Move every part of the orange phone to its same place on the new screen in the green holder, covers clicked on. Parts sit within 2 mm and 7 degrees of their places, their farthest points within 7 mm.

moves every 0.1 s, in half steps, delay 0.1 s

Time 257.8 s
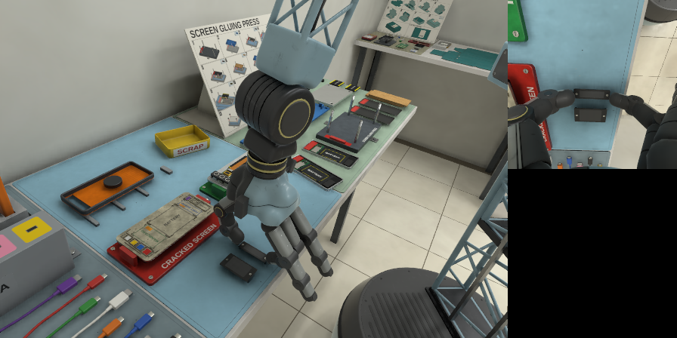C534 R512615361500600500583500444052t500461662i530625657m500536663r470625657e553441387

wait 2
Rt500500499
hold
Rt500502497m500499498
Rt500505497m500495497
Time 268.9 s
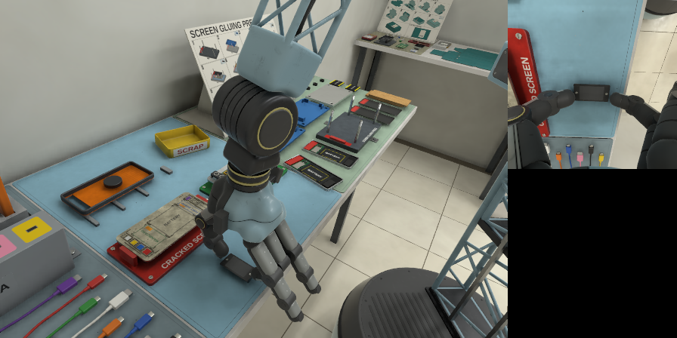C534 R506614351500600500583500444053t500461662i530624658m500537664r470625657e552444383

hold
hold
R500504500
R500508500500498500500
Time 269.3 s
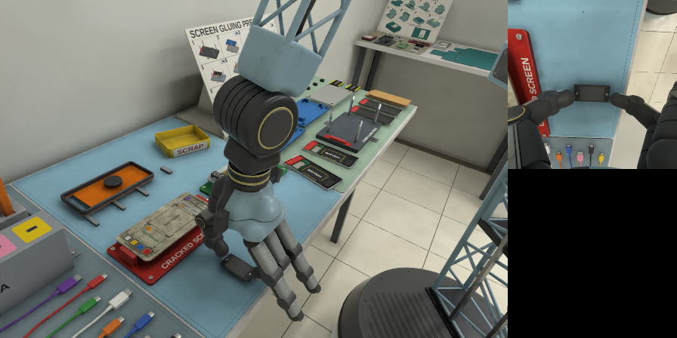C534 R506614351500600500583500444053t500461662i530624658m500537664r470625657e552444383

R500510500
R500508500
hold
hold
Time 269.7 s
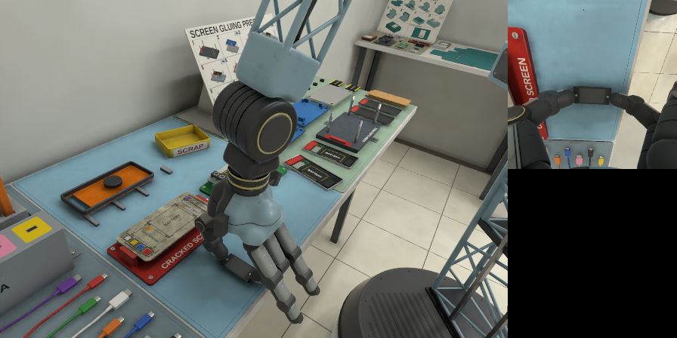C534 R506616351500600500583500444053t500461662i530624658m500537664r470625657e551445383

hold
Rt500501500i500500499m500497499r500499501
Rt500502500i500497502m500496499r500496504
Ri500496503r500494505
Ri500498501r500494505
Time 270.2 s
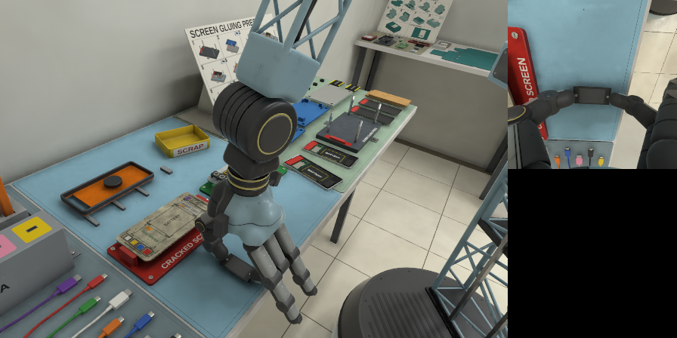C534 R506616351500600500583500444051t500462661i530617664m500536663r470621660e551445383

Ri500501499r500495504
Rt500502499i500503498r500495504
Rm500497499
Rt500501500i500502499m500499500r500499501
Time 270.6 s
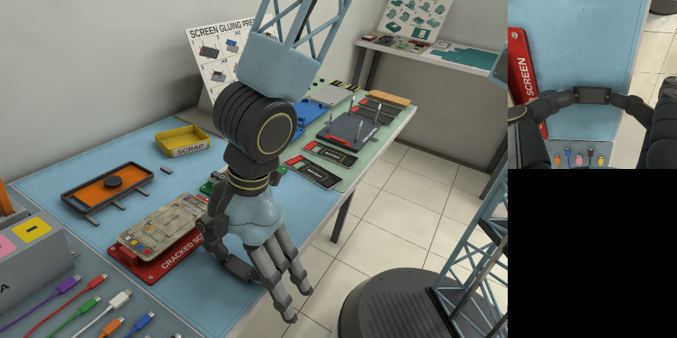C534 R506616351500600500583500444050t500462661i530616665m500535663r470615665e551445383

Rt500500501i500499501m500500501r500503498
hold
hold
R500492500
R500486500
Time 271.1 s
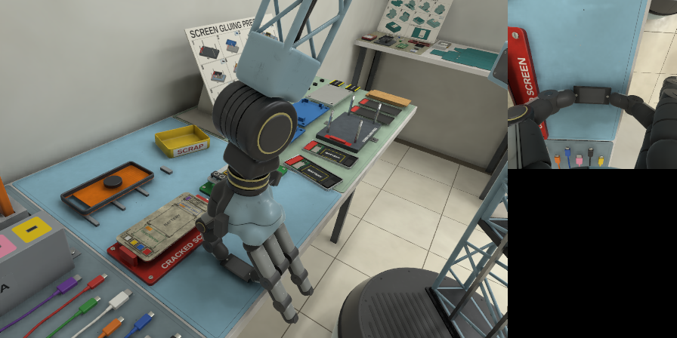C534 R506616351500600500583500444051t500462662i530613667m500536664r470618663e551445383

R500488500i500502499m500500499r500501499
Rt500499500i500506495r500503497
R500502500t500499499i500508494r500505496
Ri500508493m500501500r500505496
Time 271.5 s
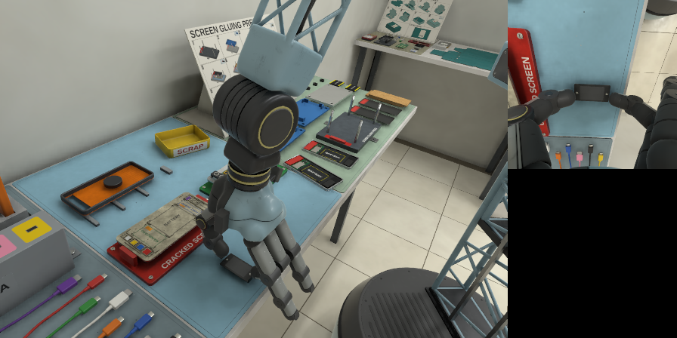C534 R506614351500600500583500444051t500462662i530616664m500536663r470617663e552444383

Ri500506495r500508493
Ri500505496r500505496
hold
hold
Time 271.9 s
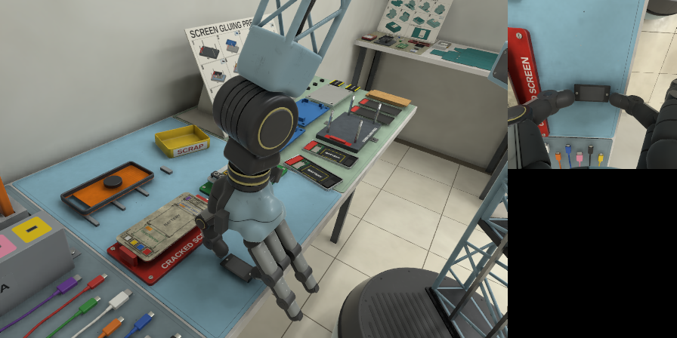C534 R506614351500600500583500444052t500461661i530622659m500536663r470624658e552444383

R500504500
R500506500
R500508500
R500506500
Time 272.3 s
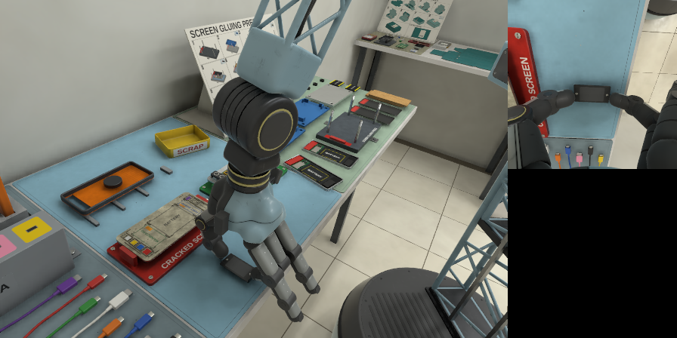C534 R506615351500600500583500444052t500461661i530623659m500536663r470624657e551445383

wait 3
Rt500504497m500497497
Rt500505497m500495497
hold
Rt500499501m500500499
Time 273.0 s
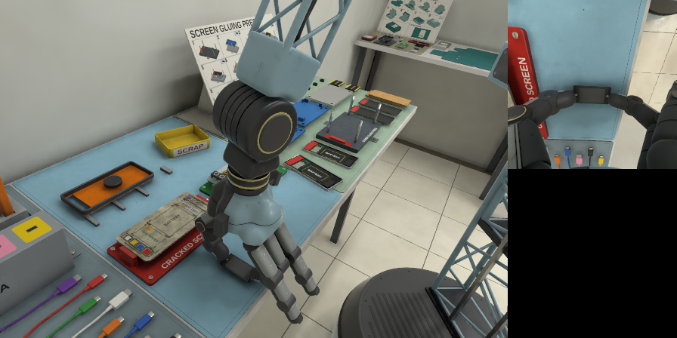C534 R506615351500600500583500444048t500463659i530623659m500534661r470624657e551445383

Rt500500501i500499500m500497499r500497502
Ri500497502r500495504
Rt500502499i500497503m500497499r500493506
Ri500499500m500498499r500493505
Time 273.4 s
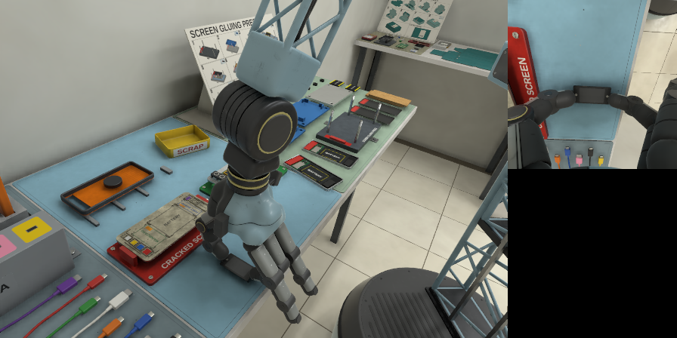C534 R506615351500600500583500444048t500462660i530617664m500534661r470620661e551445383

Ri500501499r500492506
Ri500499501
Ri500495504r500496503
R501498501i500497502
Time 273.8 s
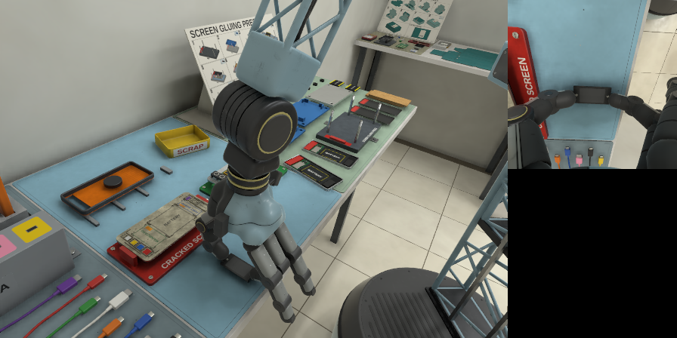C534 R506615351500600500583500444049t500463660i530616664m500535661r470612667e551445383

R501496501i500500499
R500490500i500500499
R500482500i500497502
R500470503
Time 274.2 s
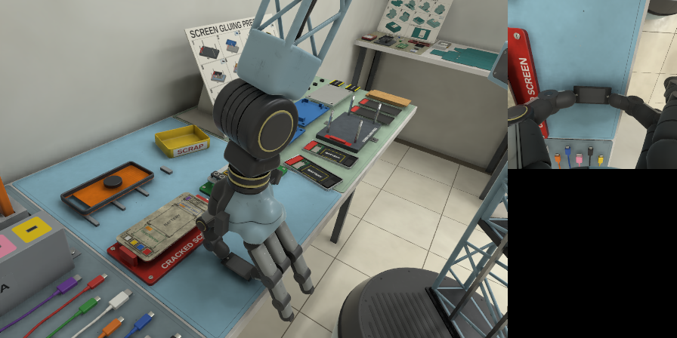C534 R506613351500600500583500444049t500463660i530613666m500535661r470611668e552443383

R499456510
R496450524
R496458544
R491472567
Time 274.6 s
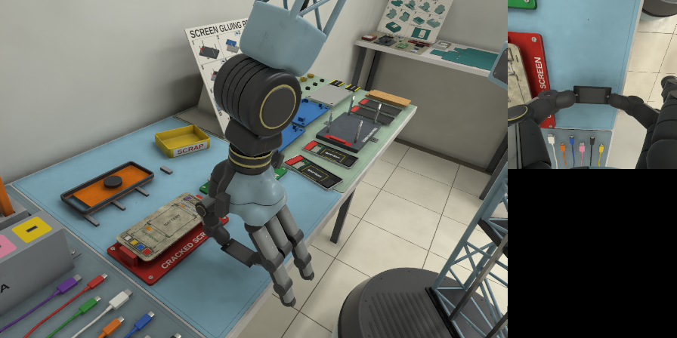C534 R506605355500600500583500444049t500463660i530611667m500535661r470611668e555436389

R490486585
R489494598
R489498601
R487498599e501498562
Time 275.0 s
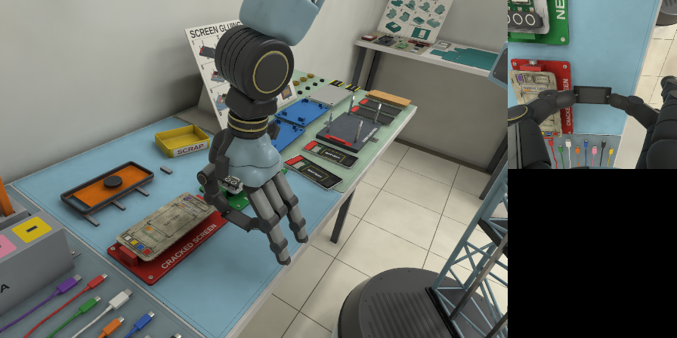C534 R503602373500600500583500444049t500463660i530611668m500535661r470611668e555434403

R489500598
R489500598
R489500598
R490500591
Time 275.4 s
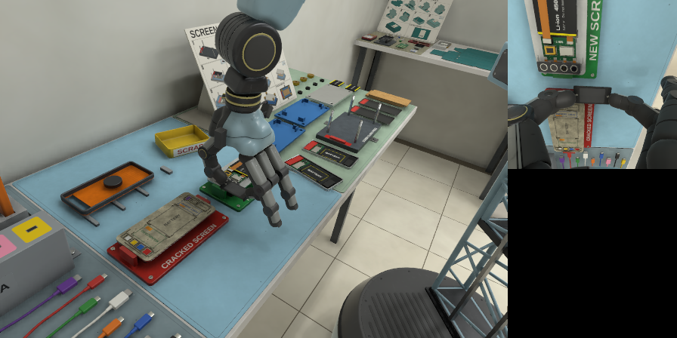C534 R501602396500600500583500444049t500463660i530611668m500535661r470611668e556434417

R491502575
R494504555
R495510534
R497516517
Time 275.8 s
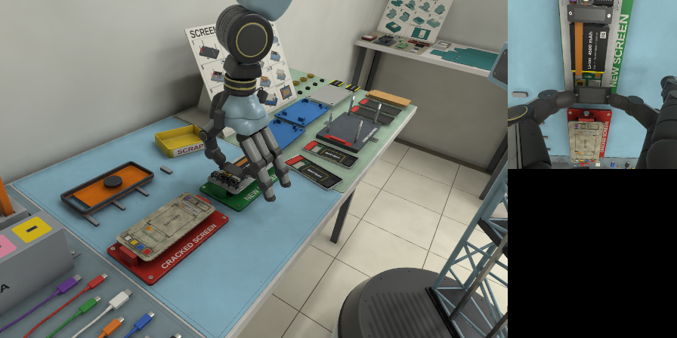C534 R499603408500600500583500444049t500463660i530611668m500535661r470611668e556436426

R500520506
R501516501
R500508500
R500502500
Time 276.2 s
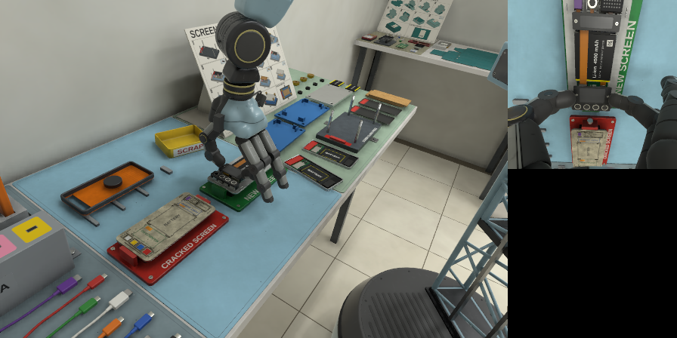C534 R499606409500600500583500444049t500463660i530611668m500535661r470611668e555438426

hold
hold
R500502500
R500504500
R500506500
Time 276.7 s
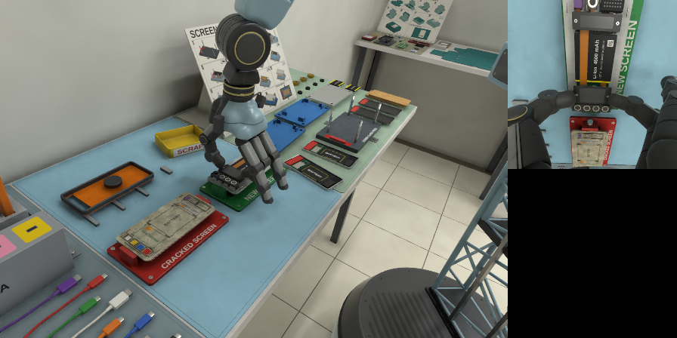C534 R499607409500600500583500444049t500463660i530611668m500535661r470611668e555438426

R500504500
hold
R500500500
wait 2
R500504500t500504498m500494498
R500508500t500508497i500497502m500488496r500497502
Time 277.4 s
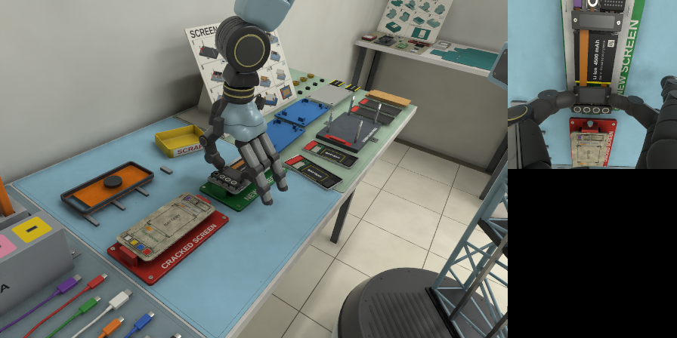C534 R499608409500600500583500444049t500463660i530611668m500535661r470611668e554439426

R500512500t500510497i500493504m500485495r500493504
R500516500t500510497i500492505r500492505
R500522500i500492505r500492505
R500524500i500493504m500484495r500493504
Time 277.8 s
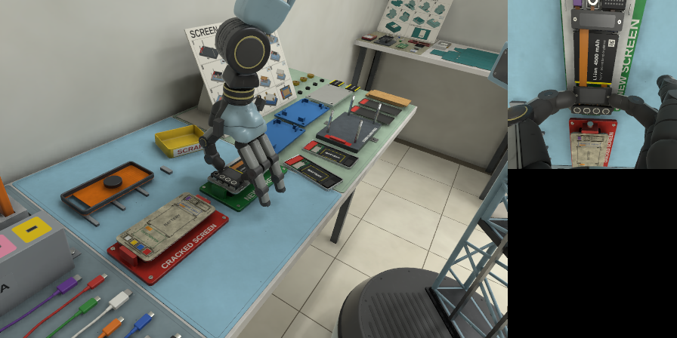C534 R499609409500600500583500444049t500463659i530604672m500535660r470604672e554440426

R503526500t500509498
R503528500
Ri500497501r500498501
hold
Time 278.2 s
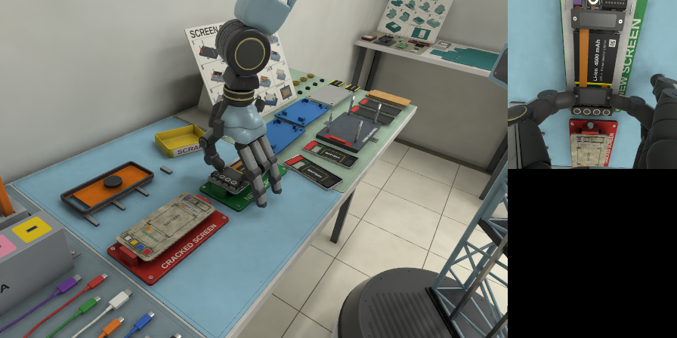C534 R499609409499600500583501444050t500463658i530597675m500536658r470598675e554440425

hold
R503516500i500498501r500498501
R503506500
R500500500
R500494500
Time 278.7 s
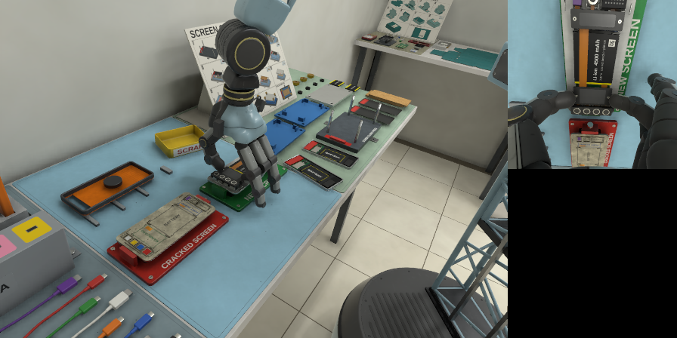C534 R499609409500600500583500444049t500463659i530595676m500535660r470596676e554439425

R500494500t500507499i500501499m500488497r500500499
R500494500t500507498i500504498r500502498
Rt500508497i500505498m500487495r500504498
hold
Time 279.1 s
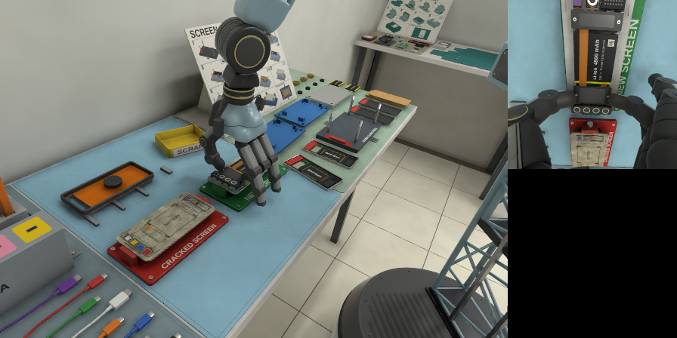C534 R499608409500600500583500444048t500463660i530598675m500534661r470598675e554439426

Rt500509497i500501499m500486494r500501500
Rt500509496i500498500m500485493r500498501
hold
Rt500510496i500498501m500484493r500497501
Rt500507497m500488495
Rt500503499i500500501m500496498r500501500
Rt500500501i500501499m500500501r500502499
Rt500499502m500501502
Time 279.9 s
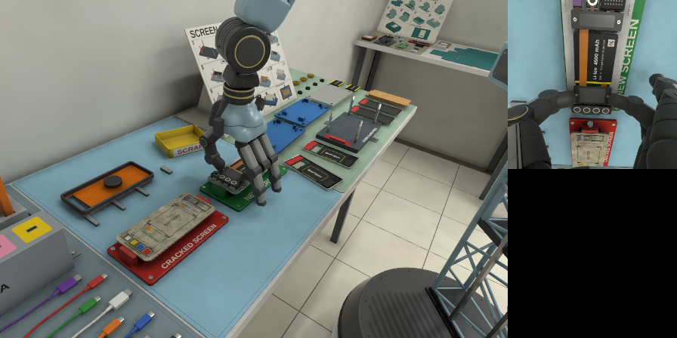C534 R499608409500600500583500444048t500463660i530597675m500535661r470598675e554439426

Rt500499501m500501502
Rt500499502i500505497m500502503r500505497
Rt500499501i500516491r500514492
Rt500499500i500516491m500501501r500516490
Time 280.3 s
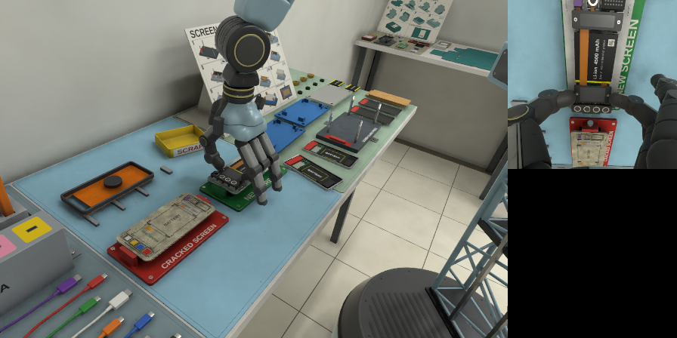C534 R499608409500600500583500444052t500462662i530603671m500537665r470604672e554439426

Ri500513492r500515490
Rt500499500i500513491r500512492
Ri500509493r500509494
R501498501i500507495r500506495
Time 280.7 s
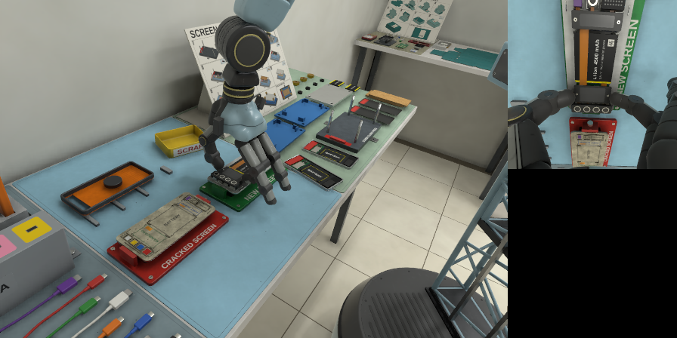C534 R499608409500600500583500444053t500461662i530621660m500537665r470622660e554439426

R501490501
R500480500t500498502m500502502
R493470499t500494508i500501499m500506508
R482464496t500491512m500508512
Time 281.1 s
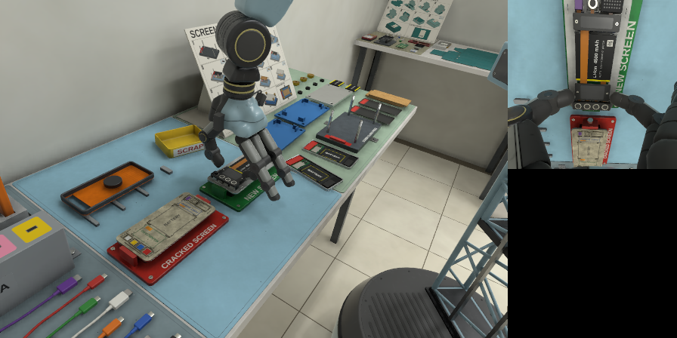C534 R498604409500600500583500444058t500458665i530624657m500540668r470624657e556436426

R460468492t500490510m500509510
R439478488t500490506m500509505e490512493
R416490486t500490502m500510502
R399496483
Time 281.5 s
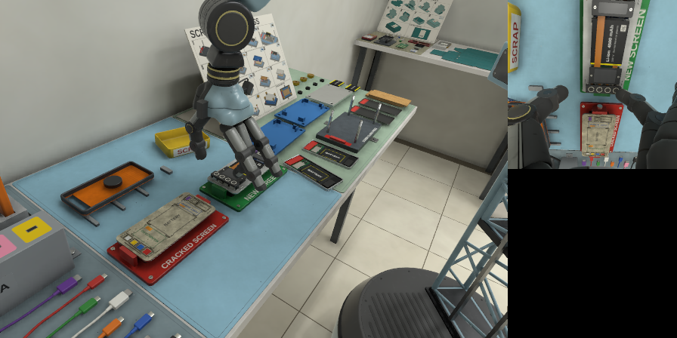C534 R486599407500600500583500444084t500445676i530624657m500552678r470624657e555438426

R394500483
R391502480t500499500
R392502479
R392502479
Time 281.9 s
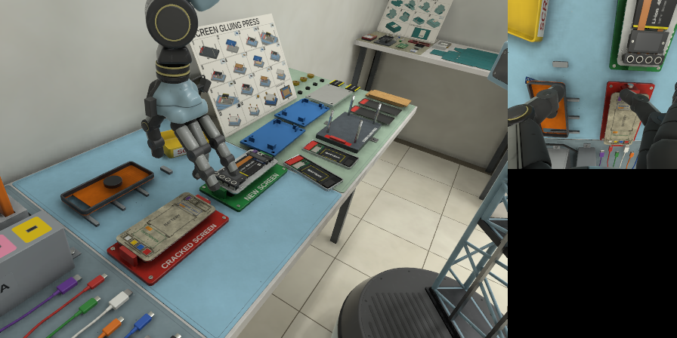C534 R464599403501600500583499444092t500441676i530624657m500556678r470624657e547452424

R392502482499502501500
R395504482
R409514484
R426524487
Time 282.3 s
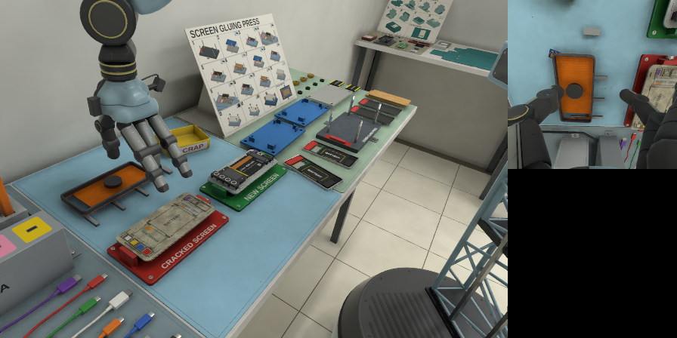C534 R443600399502600499583498444092t500441676i530624657m500556678r470624657e539472419

R452536492
R472542495
R490530499
R497510500
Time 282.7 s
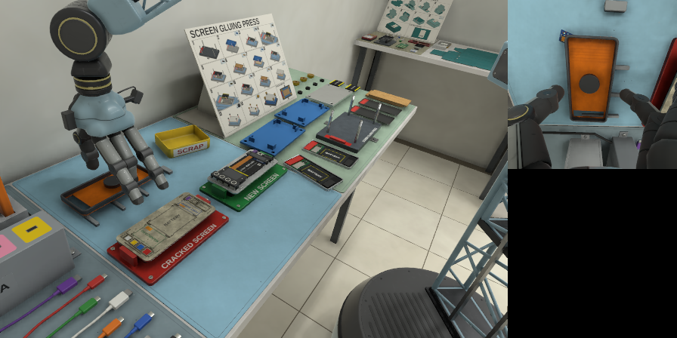C534 R435607398501600499583499444092t500441676i530624657m500556678r470624657e536485416

hold
hold
R500510500500500497500
R499516501497498494500
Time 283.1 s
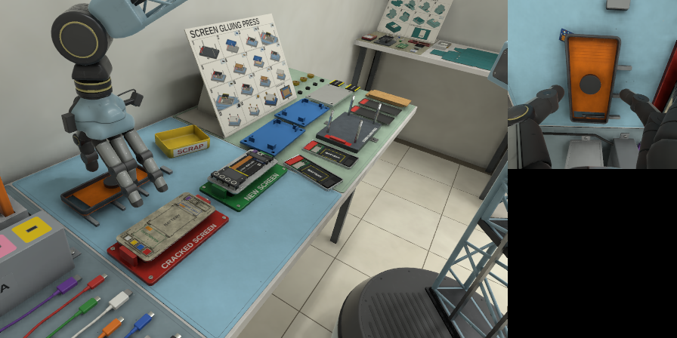C534 R435608398502600499583498444092t500441676i530624657m500556678r470624657e536485416

R500516500
R499510501
R501510499
R501512499
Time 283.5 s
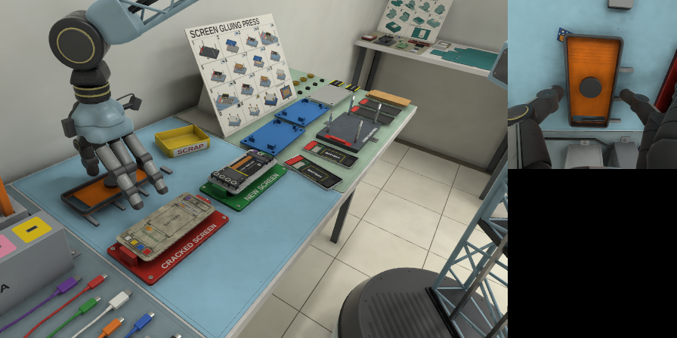C534 R435610398503600498583496444092t500441676i530624657m500556678r470624657e535490416

R500510500
R500506500
hold
hold
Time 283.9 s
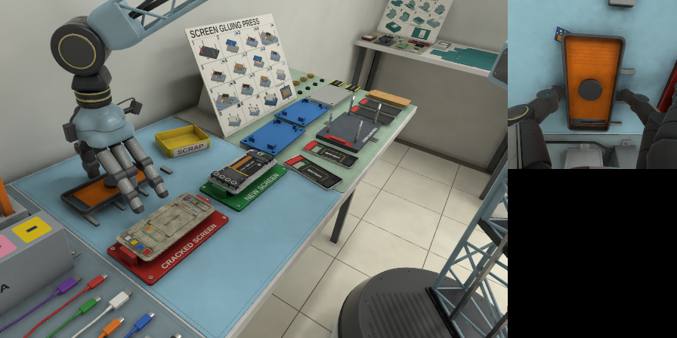C534 R435612398503600498583496444092t500441676i530624657m500556678r470624657e535491415

hold
Rt500502500m500498500
Rt500505500m500495500
hold
Rt500505500m500495500
Rt500504500m500495500
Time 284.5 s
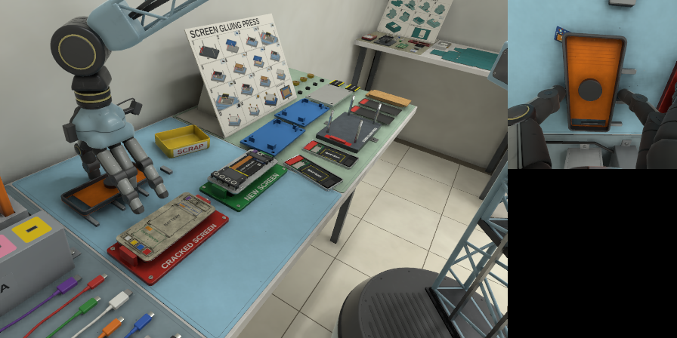C534 R435612398503600498583496444084t500445676i530624657m500552678r470624657e535491415

Rt500504500m500495500
Rt500502500i500499501m500497500
Rt500505500i500495504m500492500r500495504
Rt500508500i500493506m500487499r500493506
Ri500492506m500488499r500492506
Rt500510499i500492506m500487498r500492506
